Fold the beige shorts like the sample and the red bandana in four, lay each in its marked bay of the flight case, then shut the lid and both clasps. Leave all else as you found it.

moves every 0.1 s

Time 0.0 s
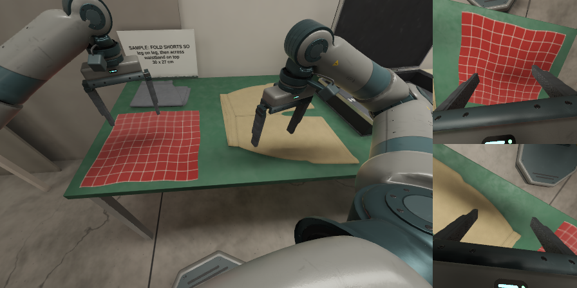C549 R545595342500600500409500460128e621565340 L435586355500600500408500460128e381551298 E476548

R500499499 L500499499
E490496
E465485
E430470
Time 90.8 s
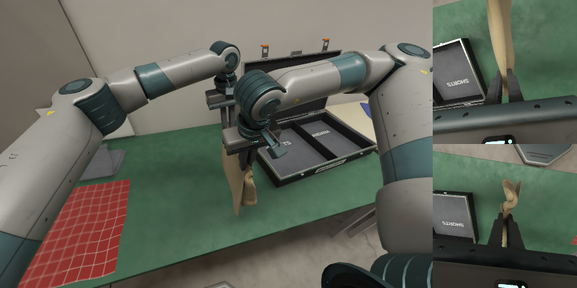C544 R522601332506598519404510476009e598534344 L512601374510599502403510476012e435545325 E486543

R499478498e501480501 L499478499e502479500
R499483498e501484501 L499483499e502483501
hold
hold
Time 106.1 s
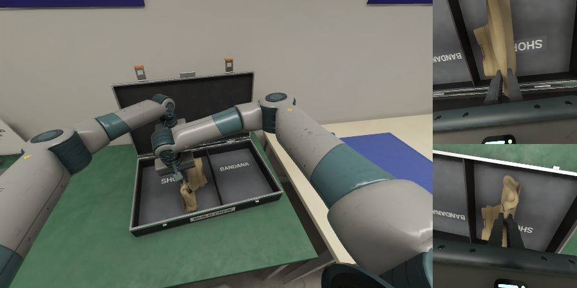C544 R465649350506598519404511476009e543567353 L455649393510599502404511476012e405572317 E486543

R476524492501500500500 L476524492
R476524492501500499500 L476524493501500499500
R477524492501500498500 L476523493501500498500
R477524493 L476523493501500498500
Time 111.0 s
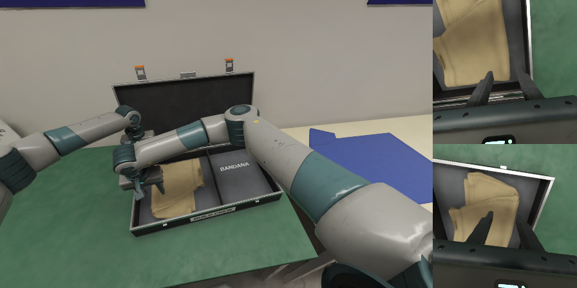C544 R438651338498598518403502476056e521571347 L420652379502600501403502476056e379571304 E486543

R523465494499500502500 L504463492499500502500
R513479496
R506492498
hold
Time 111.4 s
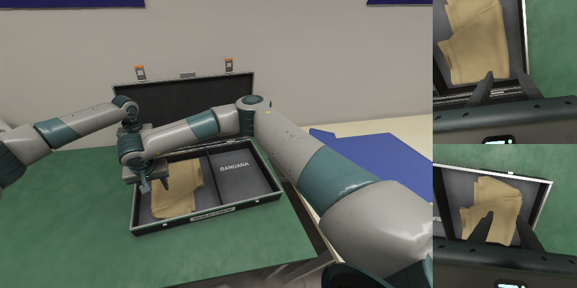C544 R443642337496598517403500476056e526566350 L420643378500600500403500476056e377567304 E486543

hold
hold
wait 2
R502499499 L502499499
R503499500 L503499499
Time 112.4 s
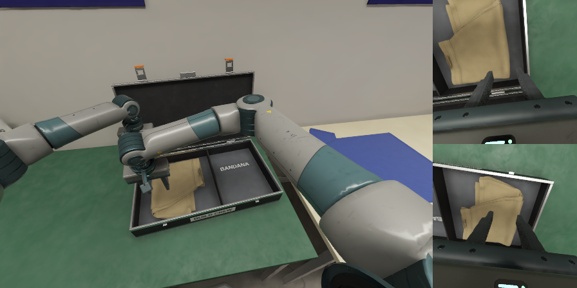C544 R444642337496598517403500476056e527565350 L421643378500600500403500476056e378567304 E486543

L501498499
hold
R501499499
B500501500
B500505500
B499510500
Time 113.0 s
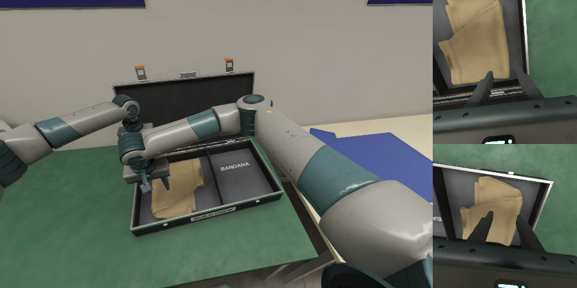C544 R444642337496598517403500476056e527565350 L421642378500600500403500476056e377567304 E486543

B499514499
B499518499
B499522499
B498526499
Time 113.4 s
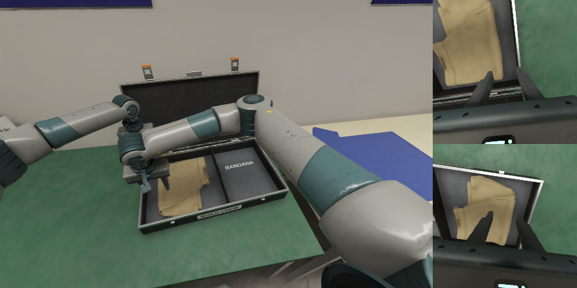C544 R444642337496598517403500476056e528565350 L421642378500600500403500476056e379567304 E486543

B498529499
B498533499
B498537498
B497541498
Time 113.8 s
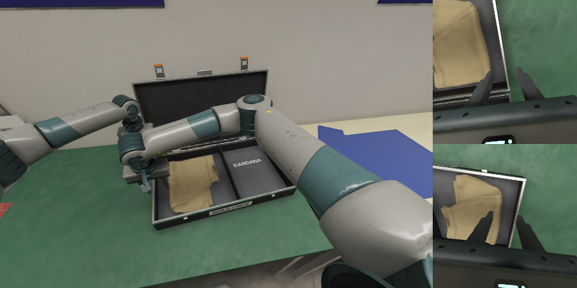C544 R444642337496598517403500476056e527565350 L421642378500600500403500476056e378567304 E486543

B497544498
B497547498
B497551498
B497554498
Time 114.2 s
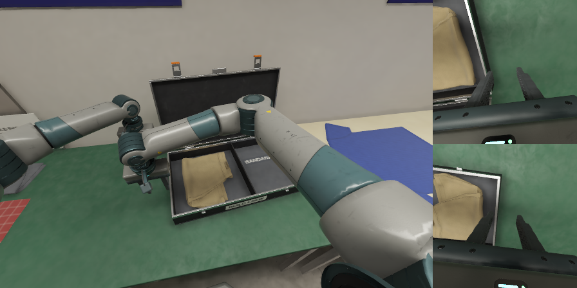C544 R444642337496598517403500476056e529565351 L421642378500600500403500476056e380567305 E486543

B497556498
B496559498
B496562497
B496564497
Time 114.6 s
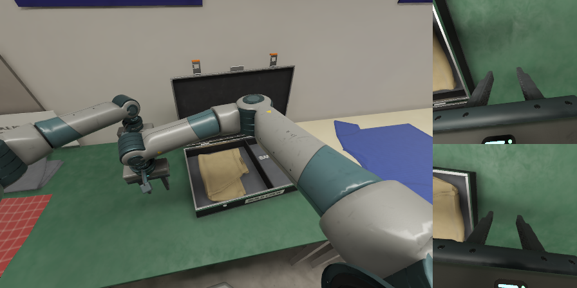C544 R444642337496598517403500476056e527565350 L421642378500600500403500476056e378567304 E486543

B496566497
B495568498
B495570497
B496571497
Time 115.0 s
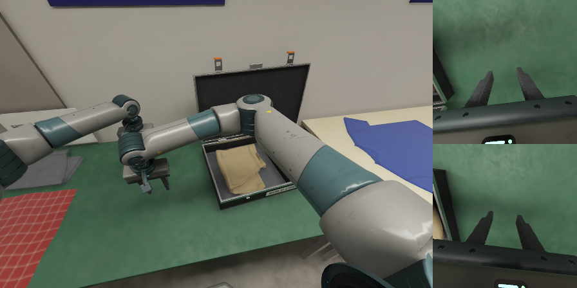C544 R444642337496598517403500476056e527565350 L421642378500600500403500476056e378567304 E486543

B496572497
B495574497
B495575497
B496575497
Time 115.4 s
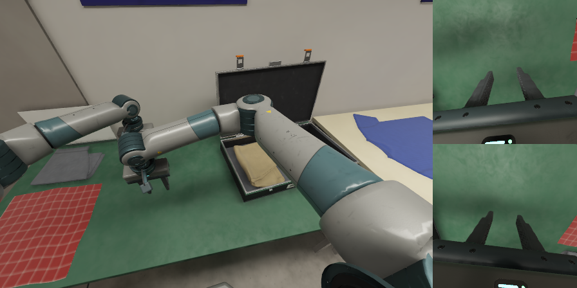C544 R444642337496598517403500476056e531565351 L421642378500600500403500476056e382567305 E486543

B496575497
B495576497
B495577497
B495576497
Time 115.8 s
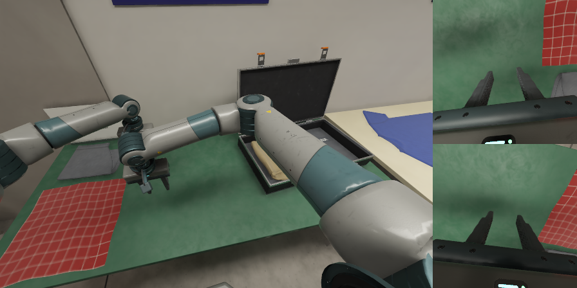C544 R444642337496598517403500476056e531565351 L421642378500600500403500476056e382567305 E486543

B495575497
B495575497
B496574497
B496573497
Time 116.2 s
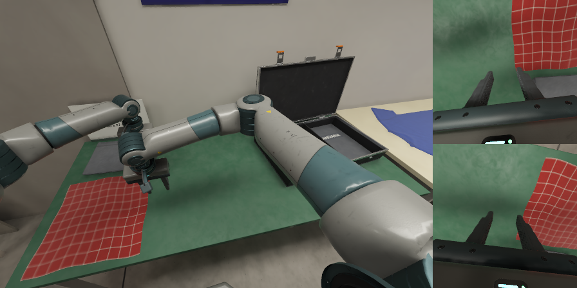C544 R444642337496598517403501476056e531565351 L421642378500600500403500476056e382567305 E486543

B496571497
B496570497
B496568497
B495567497
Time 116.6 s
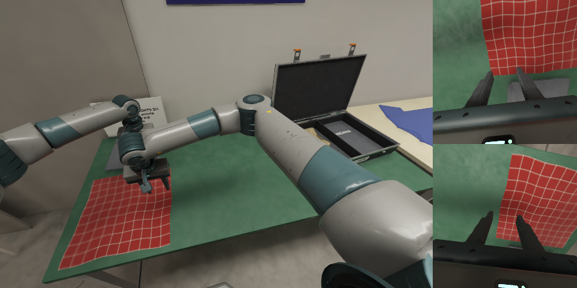C544 R444642337496598517403501476056e531565351 L421642378500600500403500476056e382567305 E486543

B495565497
B496562497
B497559498
B497557498
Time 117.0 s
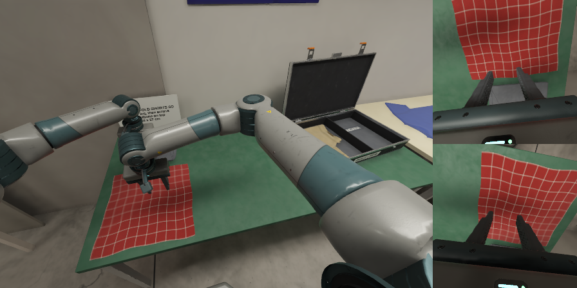C544 R444642337496598517403501476056e530565351 L421642378500600500403500476056e381567305 E486543

B497554498
B497551498
B497548498
B497545498
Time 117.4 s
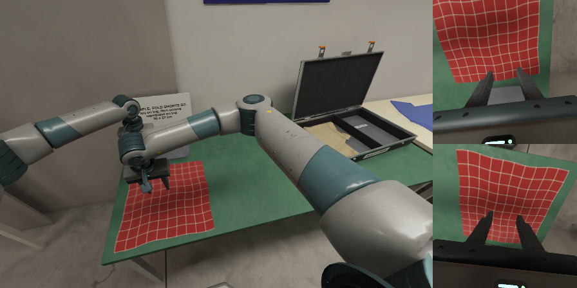C544 R444642337496598517403501476056e530565351 L421642378500600500403500476056e381567305 E486543

B497541498
B497537498
B498534499
B498530499
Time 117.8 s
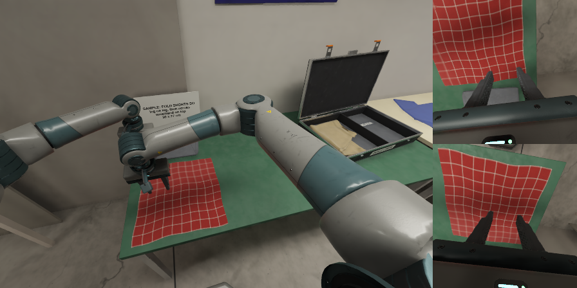C544 R444642337496598517403501476056e529565351 L421642378500600500403500476056e380567305 E486543

B498526499
B499523499
B499519499
B499515499
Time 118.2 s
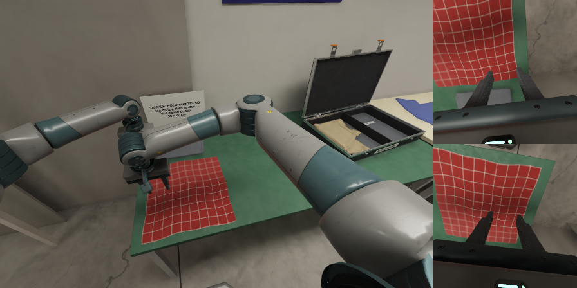C544 R444642337496598517403501476056e529565350 L421642378500600500403500476056e379567304 E486543

B499510500
B500506500
hold
hold
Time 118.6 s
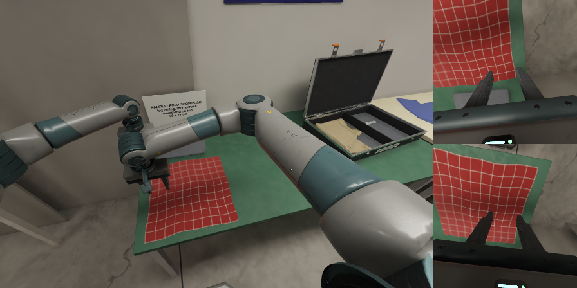C544 R444642337496598517403501476056e528565350 L421642378500600500403500476056e379567304 E486543

hold
hold
hold
E504501
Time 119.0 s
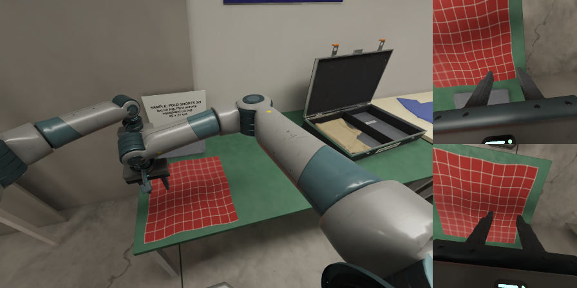C544 R444642337496598517403501476056e527565350 L421642378500600500403500476056e378567304 E486543

E519508
E542517
E557523
E554521
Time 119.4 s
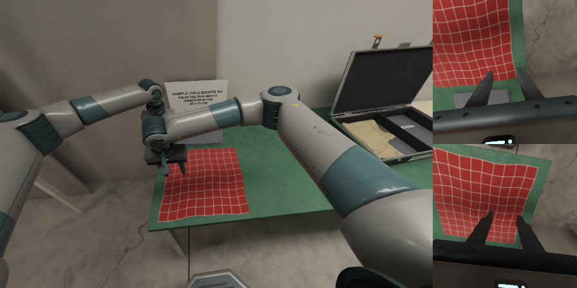C548 R462641345499598517400501492056e546564344 L446641389500600500400500492056e392565324 E495547

hold
hold
hold
hold
hold
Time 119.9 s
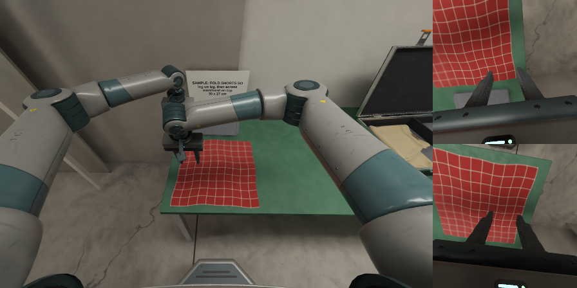C550 R473640349501598517400501501056e556563340 L461640394500600500400500501056e401565333 E500549

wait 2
R503499499500501500500 L501499499500501500500
R506499499500502500497 L501498499500502500497
R511498499500504501500 L501498498500504500500
R516498498499506501500 L500498498500505500500
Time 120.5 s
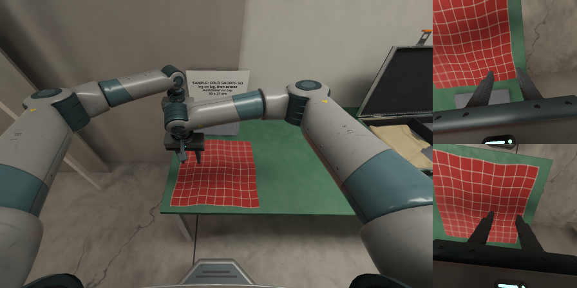C550 R474640349501598517400500504053e558563340 L461640394500600500400500504053e401565333 E500549

R523498498499509502500 L500498497500508500500
R529498498499512502500 L499497497500510500500
R535498499498515502500 L498497496500513500500
R540497500498517502497 L498497496500515500497
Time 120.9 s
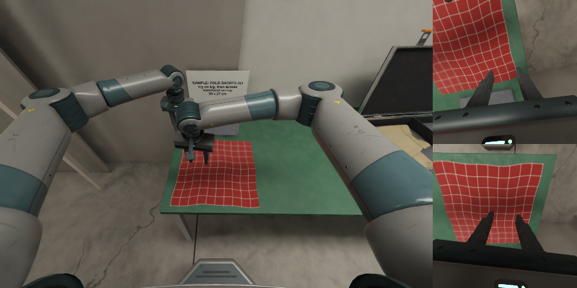C550 R483640349501599516401498517053e566564340 L460640393500600500401501515051e400564333 E500549

R543497501497519502500 L498497494500517500500
R545497501498520502500 L498496493500517500500
R544498501497520503500 L498496492500518501500
R543497501497520503497 L498496492500518501496
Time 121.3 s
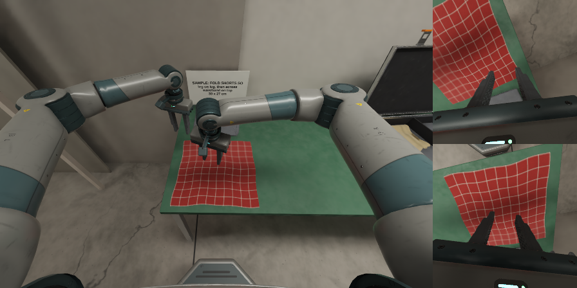C550 R495639349501599513406496535050e579565338 L459639392500600500405500531050e398564332 E500549

R542497503497521503500 L498497492500518500500
R541497503498521502500 L498497491500518500500
R540498504498521502500 L498497491500518500500
R538497504498520502500 L498497490500519500500e495496498
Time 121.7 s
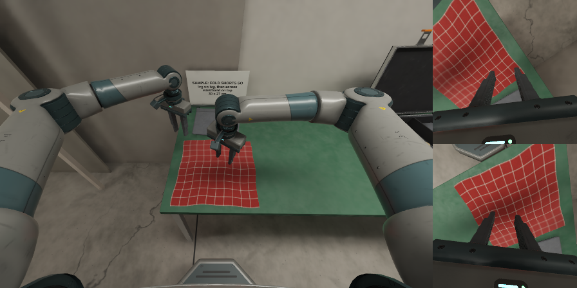C550 R509638351501599510419495558047e592565335 L458638389500600500414500552046e396564331 E500549

R536497504498521502500 L499496490500520500500
R535497505498522502497 L500496489500522500497
R534497506498522501500 L500497488500523500500
R534497508498522501500 L499497487500524500500
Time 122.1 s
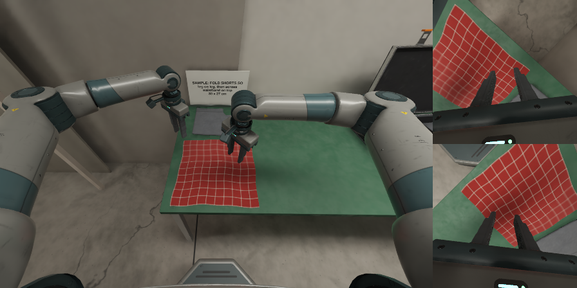C550 R520637353501600508435495575044e602566331 L458638386500600500429500571043e393562330 E500549

R532497509498522501500 L498497486500524500500
R532497510498522501500 L498496485500525500500
R531497511498522501500 L499496484500525500500
R530497513498522501500 L499496483500525500500
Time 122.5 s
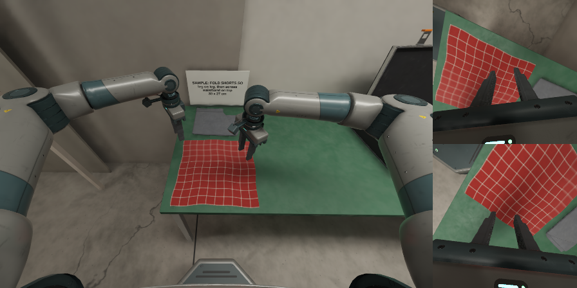C550 R531637356501600505455496589044e610566327 L457637382500600500451500587043e390562329 E500549

R529497514498522501500 L499497481500524500500
R528497515498522501500 L499497481500524500500e492496496
R526497515498522501500 L499497480500524500500
R524497515498521500500 L499497481499523500500
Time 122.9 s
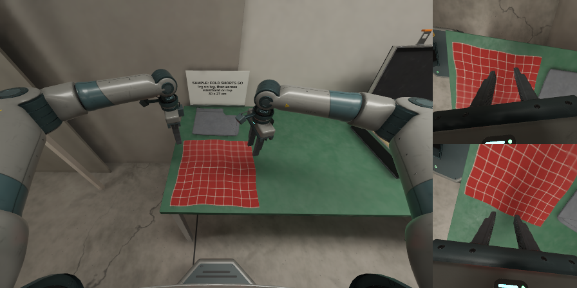C550 R539636361501600502478498597044e616566324 L457636376500600501476499597043e387561327 E500549

R521497514498519500500 L499497481499521500500
R517497513499517500500 L500498483499518500500
R514498511499514501500 L500498486500515500500
R511498509499511501500 L500498488500512500500
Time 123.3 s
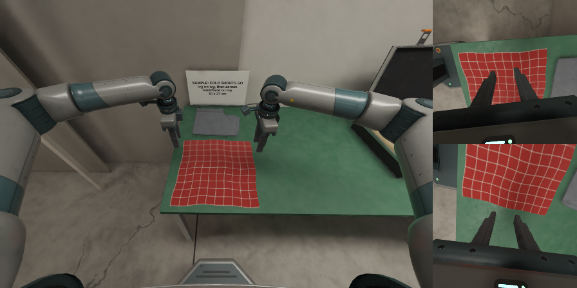C550 R545636366500600500496500600044e618565322 L457636371500600500495500600043e385560326 E500549

R508498506500508500500 L499498491500509500500
R505498504500506500500 L500499493500506500500
hold
R501499500
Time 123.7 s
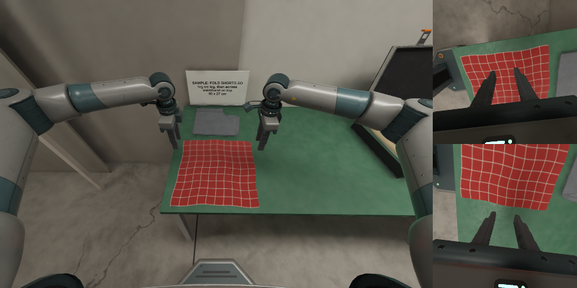C550 R546635367500600500502500600044e619565322 L457635369500600500502500600043e384560326 E500549

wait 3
L499499499
R499499499 L498499499
R498499499
hold
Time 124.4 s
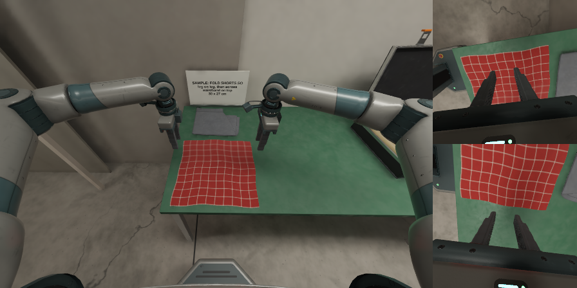C550 R546635367500600500503500600044e619565322 L456636369500600500502500600043e383560325 E500549

hold
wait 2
R500501499 L500501499
R500505498e498504501 L500505499e502506502
R500512498e498511501 L500512499e502513502
